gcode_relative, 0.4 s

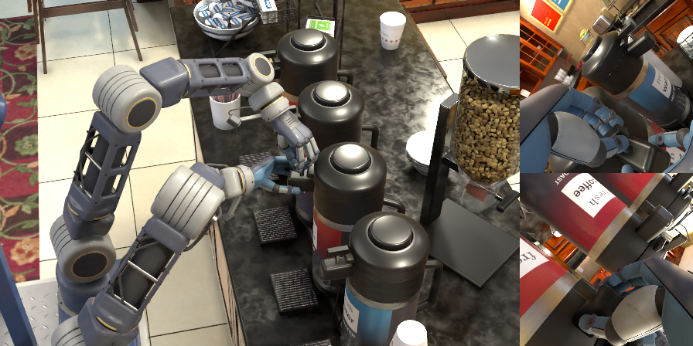R 669 215 344, 90 -35 -26, 36 93 0, 28, tips 14 20 104, 18 60 105, 4 61 105, -10 61 102. L 670 206 407, 14 -20 -97, -55 80 -24, 7, tips 13 -28 104, 20 -46 105, 4 -49 105, -10 -52 102. Camera 367 -1019 1614, 13 70 -70, 98 -19 -2

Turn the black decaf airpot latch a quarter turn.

T1 G91 G1 X0.0 Y0.0 Z0.0 A0.0 B0.0 C0.0 S13.3
T2 G91 G1 X1.7 Y-2.3 Z-0.9 A0.1 B0.1 C14.6 S0.0
T2 M100 (thumb) 0.9 -4.4 -4.4
T2 M100 (index) -0.8 3.8 -3.3
T2 M100 (middle) 0.2 1.8 -0.8
